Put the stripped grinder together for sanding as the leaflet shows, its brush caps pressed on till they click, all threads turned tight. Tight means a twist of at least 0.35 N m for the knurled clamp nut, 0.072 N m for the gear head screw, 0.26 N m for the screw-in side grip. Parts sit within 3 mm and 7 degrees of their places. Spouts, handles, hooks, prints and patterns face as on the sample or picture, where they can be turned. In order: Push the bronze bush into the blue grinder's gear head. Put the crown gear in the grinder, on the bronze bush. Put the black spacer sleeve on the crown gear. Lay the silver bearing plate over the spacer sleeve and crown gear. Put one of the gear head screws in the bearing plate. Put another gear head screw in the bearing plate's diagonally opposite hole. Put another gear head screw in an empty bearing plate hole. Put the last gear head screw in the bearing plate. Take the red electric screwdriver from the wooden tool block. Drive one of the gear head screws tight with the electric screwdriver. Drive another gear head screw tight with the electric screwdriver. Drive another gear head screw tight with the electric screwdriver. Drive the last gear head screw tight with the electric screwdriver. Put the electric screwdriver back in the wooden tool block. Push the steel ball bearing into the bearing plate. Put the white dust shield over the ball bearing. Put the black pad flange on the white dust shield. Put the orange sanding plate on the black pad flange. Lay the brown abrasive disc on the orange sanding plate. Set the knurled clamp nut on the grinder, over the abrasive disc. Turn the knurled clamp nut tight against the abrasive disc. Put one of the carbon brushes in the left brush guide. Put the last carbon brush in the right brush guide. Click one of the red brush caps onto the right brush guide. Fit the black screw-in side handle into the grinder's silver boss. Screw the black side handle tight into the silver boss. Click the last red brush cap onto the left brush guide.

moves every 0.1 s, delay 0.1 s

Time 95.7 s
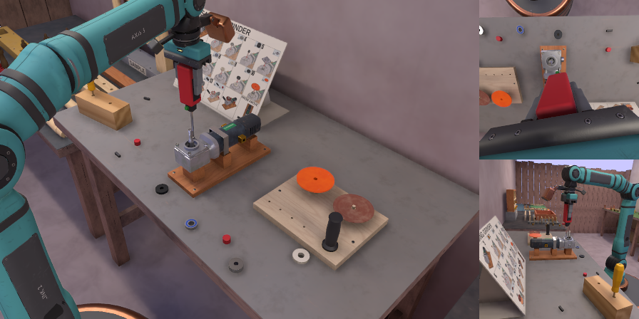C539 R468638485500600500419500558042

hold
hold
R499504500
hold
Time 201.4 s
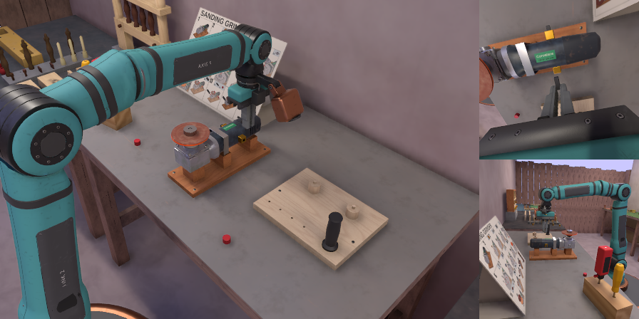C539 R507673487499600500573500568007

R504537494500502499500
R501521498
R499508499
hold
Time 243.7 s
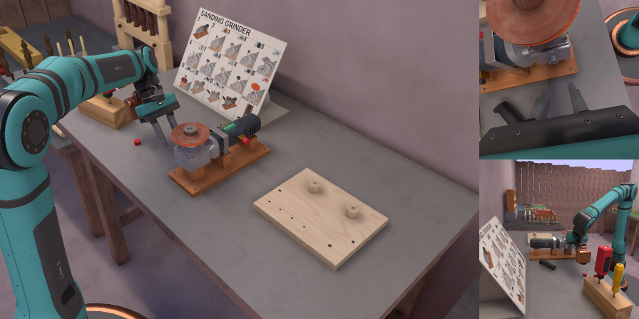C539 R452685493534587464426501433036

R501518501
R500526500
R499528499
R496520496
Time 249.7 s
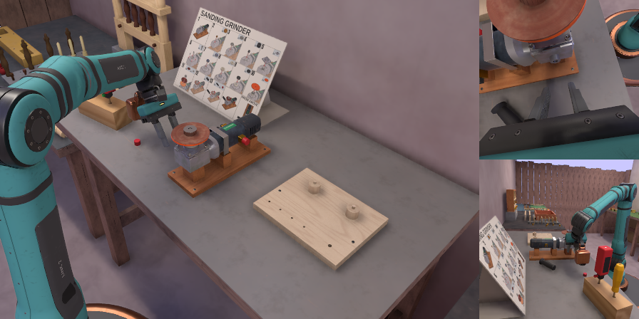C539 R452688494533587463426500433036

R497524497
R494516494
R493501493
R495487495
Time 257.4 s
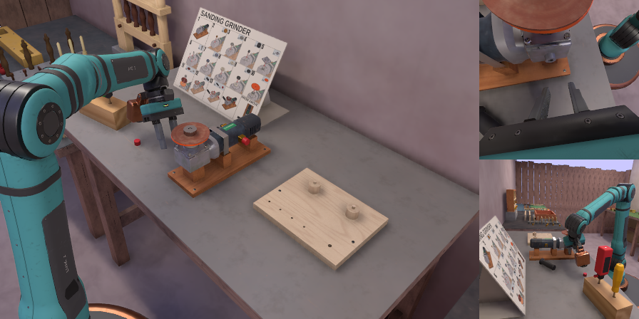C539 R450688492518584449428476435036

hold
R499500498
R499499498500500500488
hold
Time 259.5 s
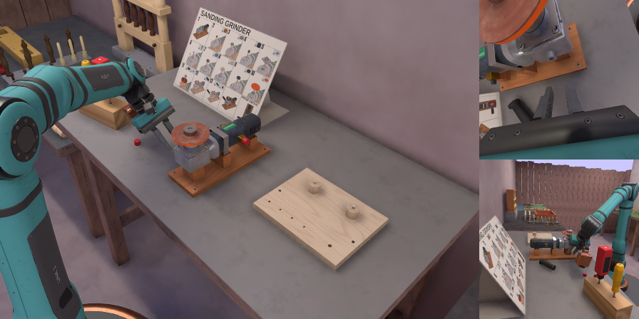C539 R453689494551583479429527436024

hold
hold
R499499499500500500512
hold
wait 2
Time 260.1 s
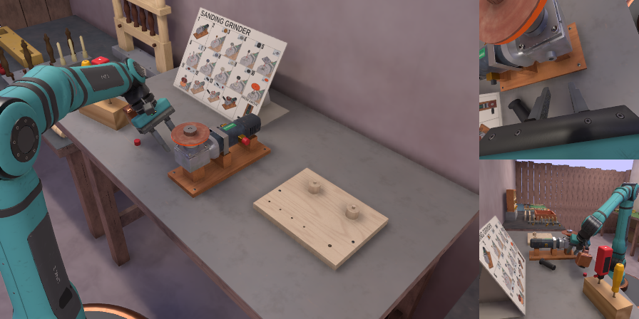C539 R453689494551583479429527436036

R499499499499500502500
R499497498496500505500
R498493497492500509500
R497490496488500513500
R496490497487500514500
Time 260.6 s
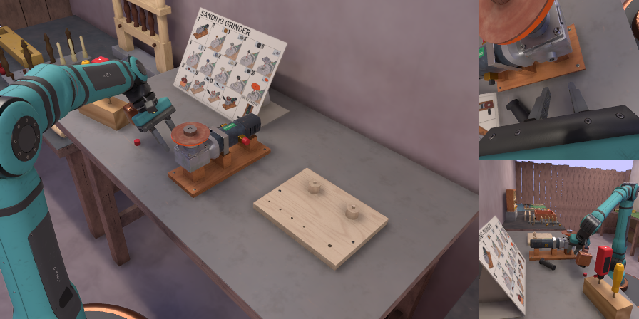C539 R452688494546585474427519434036

R496491497489500512500
R498493498492501509500
R501494500
R503502501
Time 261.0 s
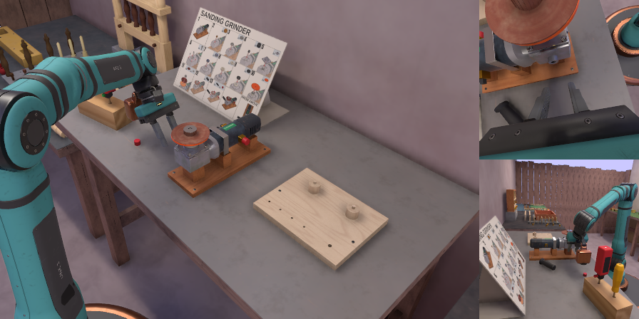C539 R451685493534587464426501433036

R502513501
R500523500
R499528499
R498524497
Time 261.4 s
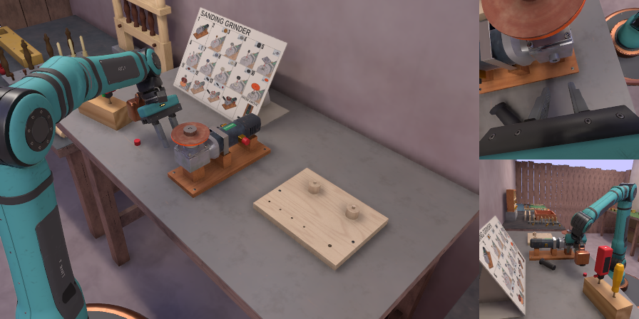C539 R452688494533587463425500433036

R495516494
R493501494
R494487495
R497476497
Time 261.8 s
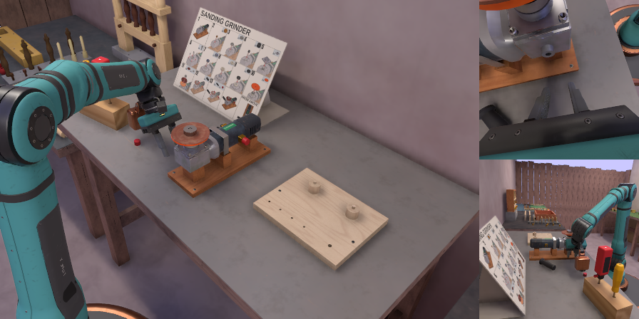C539 R451694492533587463425500433036

R499471498
R499474499
R499483499
hold
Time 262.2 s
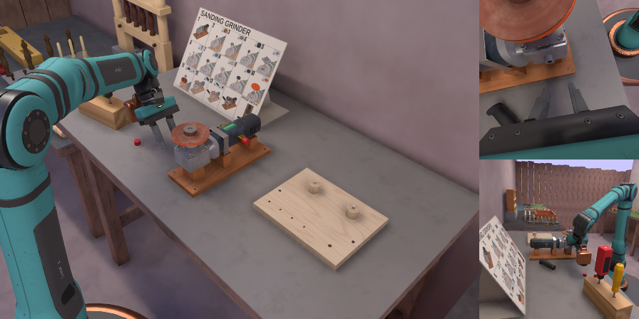C539 R450685492533587463425500433036

hold
hold
hold
R499503499497500503500
R499506499493500507500
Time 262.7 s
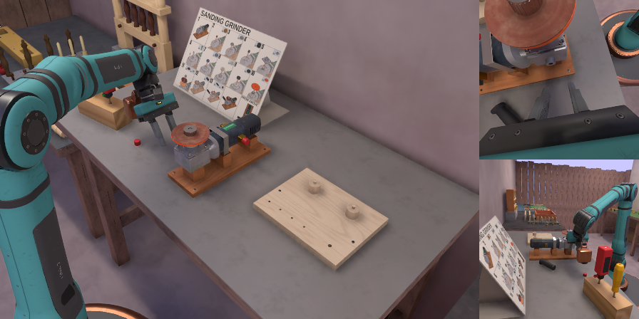C539 R450684492533587463425500433036

R499509499489500511500
R499511498487500514500
R499510498488500513500
R499508498491500511500
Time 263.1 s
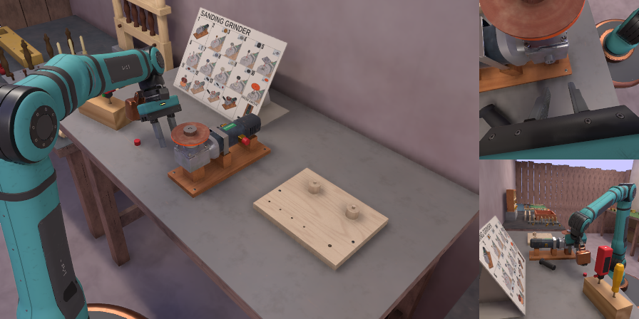C539 R450687492522585453427482434036

R499504499494500507500
hold
hold
R499500498500500500488
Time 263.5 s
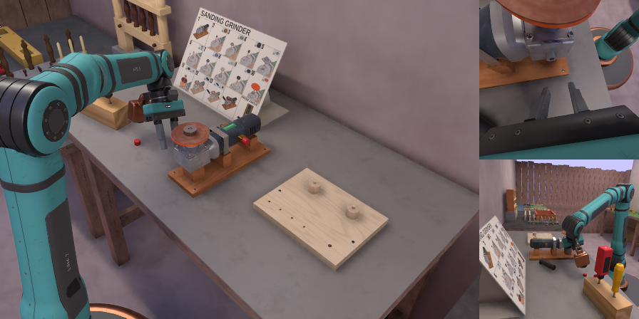C539 R450689492516583447429472436036

hold
hold
R499499499
R499499499501500499500
R500499500503500496500
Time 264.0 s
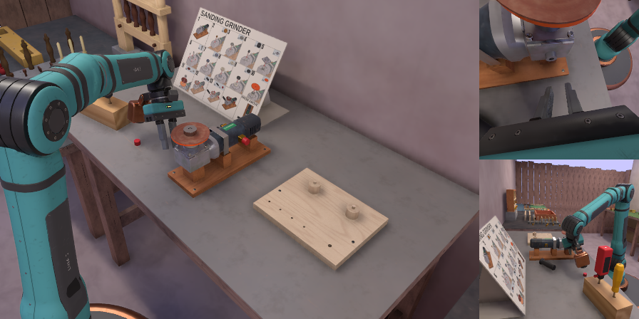C539 R450689492516583447429472436024

R501500500507500493500
R502500501511500489500
R503500502514500485500
R503500503515500483500
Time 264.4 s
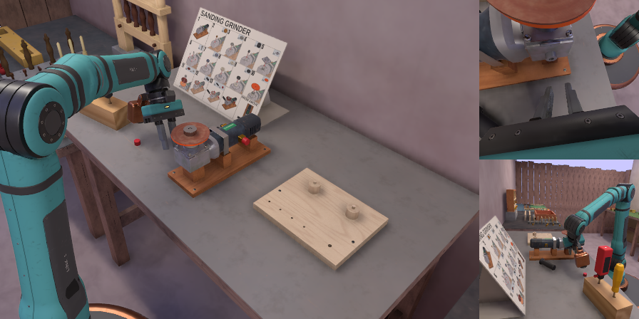C539 R451689492523586454427484434024

R503500503516500482500
R503499502516500482500
R503499502516499483500
R502498502514499486500
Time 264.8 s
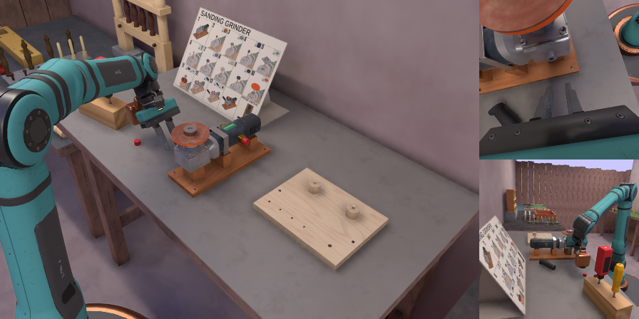C539 R452689493541586469426511434024

R502498502511499489500
hold
R500500500
R500500499501500499500
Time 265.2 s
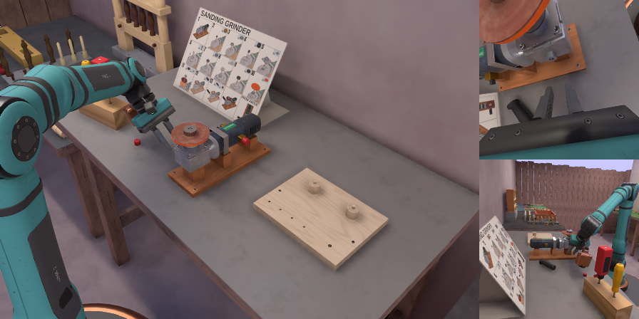C539 R453689494550584478428526435024

hold
hold
hold
R499499499500500500512
hold
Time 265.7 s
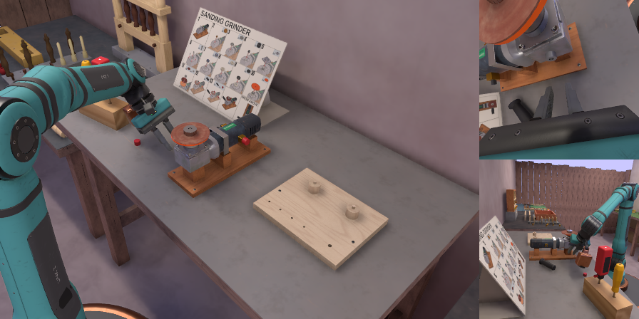C539 R453689494551583479429528436024

hold
hold
R499499499499500502500
R499497498496500505500
R498494497492500509500
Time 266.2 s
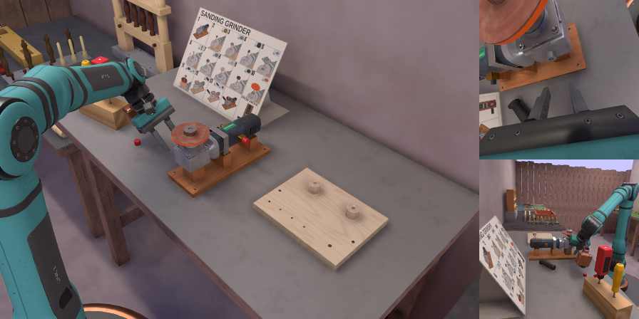C539 R452689494550584478428525435036

R497490496488500513500
R496490497487500514500
R496491497489500512500
R498493498492501509500
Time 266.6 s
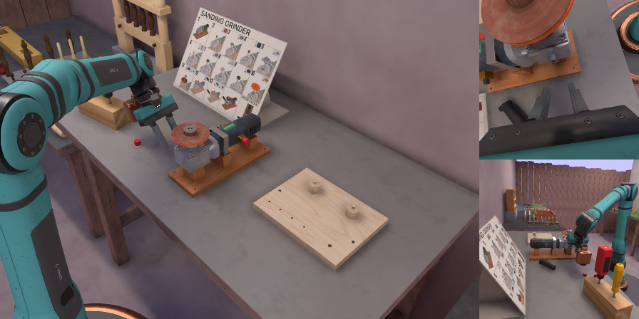C539 R452686493539586468426508433036

R501494500
R502502501
R502513501
R501523500
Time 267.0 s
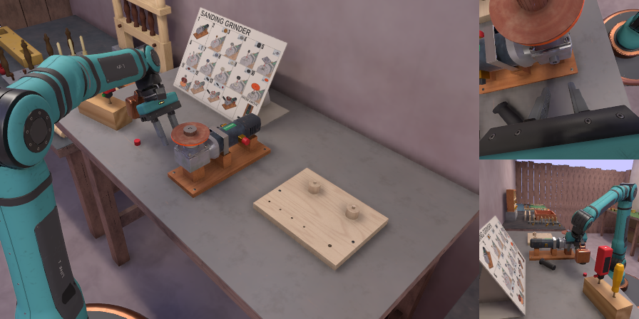C539 R452685494533587463426500433036

R500528499
R498524497
R494515494
R493501494
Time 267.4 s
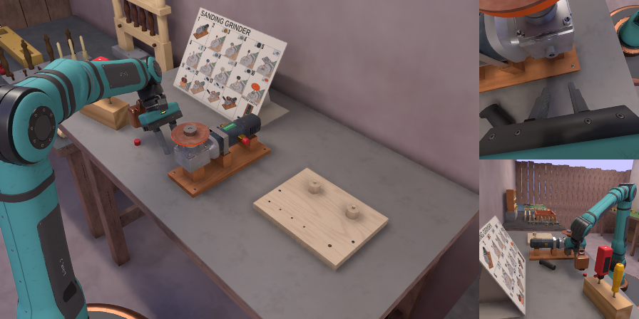C539 R452694493533587463425500433036

R494487495
R497476497
R499470498
R499474499
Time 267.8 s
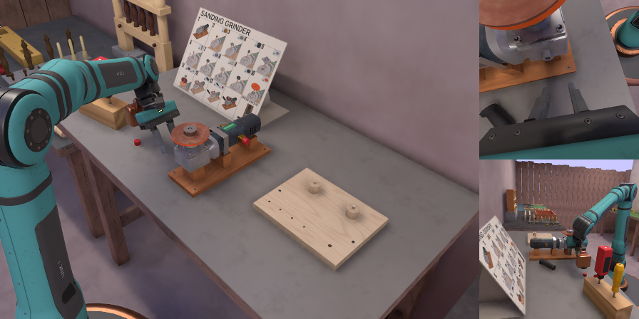C539 R451690492533587463426500433036

R499484499
hold
hold
hold
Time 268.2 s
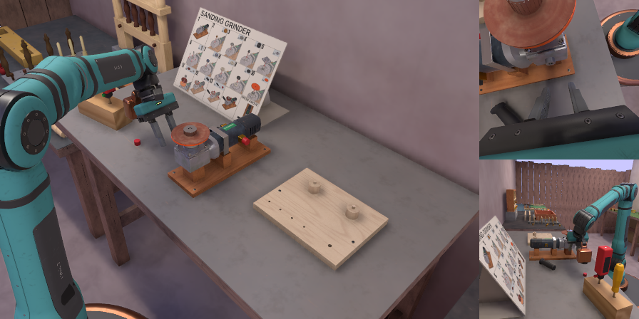C539 R450684492533587463425500433036

R505501508500500500514
R511502519500498500500
R520504533500491501500
R526505542501483502500
R530506549502475502500
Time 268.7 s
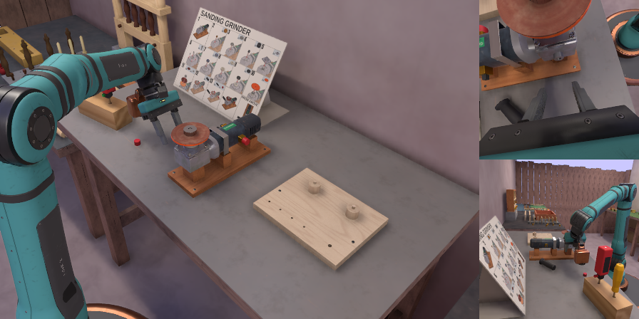C539 R455685499534587465429499429050

R532506552503469503500
R531507554503466503500
R530506552503466503500
R525505545502470503500
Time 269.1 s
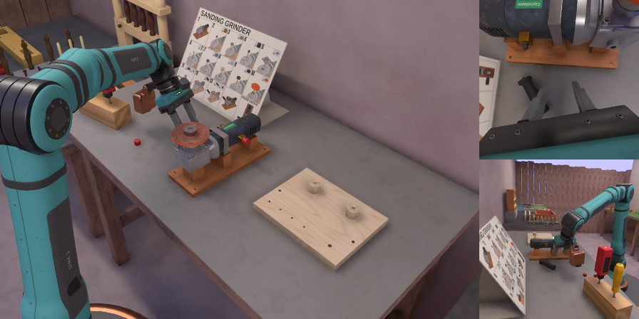C539 R464687514540589478453499412050

R520503535502476502500
R512502521501485501500
hold
R501499502501498500500
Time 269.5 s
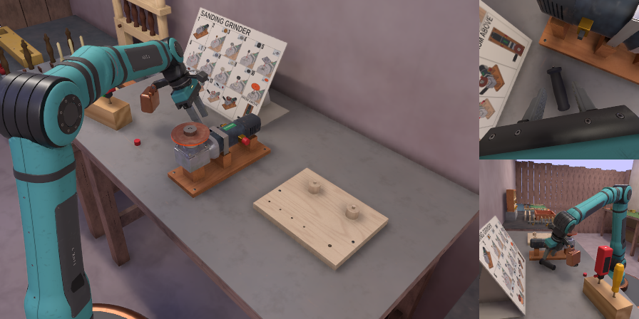C539 R472689528542591491482499402050

hold
hold
R500508499
R500518498
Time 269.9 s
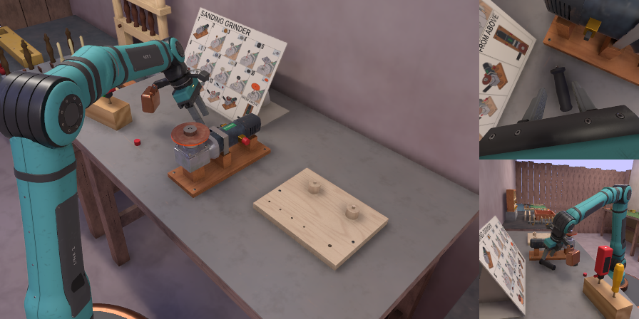C539 R472689528542591492482500402050

R499528498
R499531497
R499529498
R499523498
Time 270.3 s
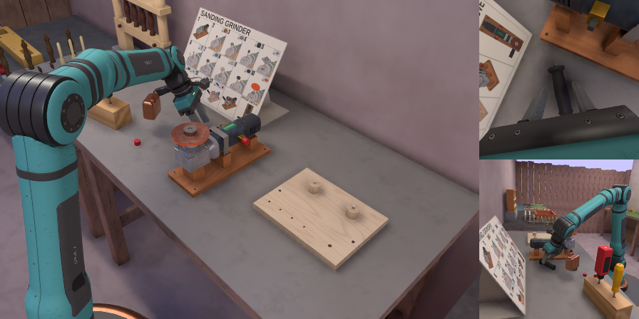C539 R472696528542591492482500402050

R499514499
R499506499
hold
hold
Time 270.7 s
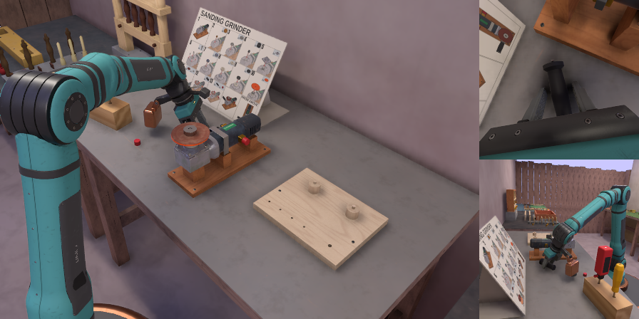C539 R472703528542591492482500402050

hold
R500499499500500500469
hold
hold
hold
